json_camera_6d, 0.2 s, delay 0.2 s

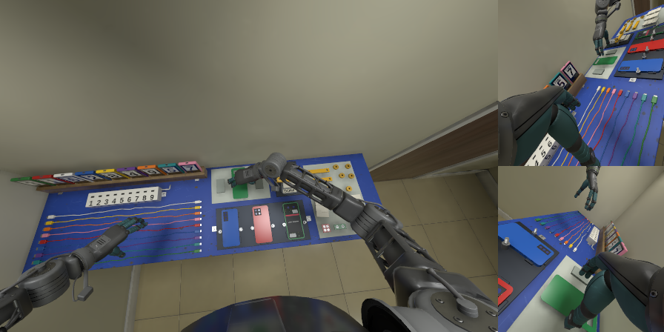R -27 81 766, -9 32 94, -99 8 -12, 82, tips 15 -1 125, 23 95 126, 6 98 125, -10 40 65. L -423 266 608, 0 37 93, -44 84 -33, 96, tips 15 12 123, 21 -106 124, 4 -106 125, -13 -107 122. Base. Head -9 69. Camera 818, 0 -36 -93
{"right": {"position": [-0.027, 0.081, 0.766], "rotation": [0.117, 0.945, -0.305, -0.989, 0.084, -0.119], "gripper": 0.082, "thumb": [0.015, -0.001, 0.125], "index": [0.023, 0.095, 0.126], "middle": [0.006, 0.098, 0.125], "ring": [-0.010, 0.040, 0.065]}, "left": {"position": [-0.423, 0.266, 0.608], "rotation": [0.899, 0.406, -0.163, -0.438, 0.837, -0.328], "gripper": 0.096, "thumb": [0.015, 0.012, 0.123], "index": [0.021, -0.106, 0.124], "middle": [0.004, -0.106, 0.125], "ring": [-0.013, -0.107, 0.122]}, "base": [0.000, 0.000, 0.000], "head": [-0.151, 1.199]}

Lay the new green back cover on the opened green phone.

{"right": {"position": [-0.047, 0.063, 0.801], "rotation": [0.122, 0.951, -0.283, -0.992, 0.108, -0.065], "gripper": 0.087, "thumb": [0.015, -0.004, 0.124], "index": [0.023, 0.098, 0.126], "middle": [0.006, 0.097, 0.125], "ring": [-0.010, 0.040, 0.066]}, "left": {"position": [-0.423, 0.267, 0.607], "rotation": [0.899, 0.406, -0.164, -0.438, 0.837, -0.328], "gripper": 0.096, "thumb": [0.015, 0.012, 0.123], "index": [0.021, -0.106, 0.124], "middle": [0.004, -0.106, 0.125], "ring": [-0.013, -0.107, 0.122]}, "base": [0.000, 0.000, 0.000], "head": [-0.153, 1.199]}
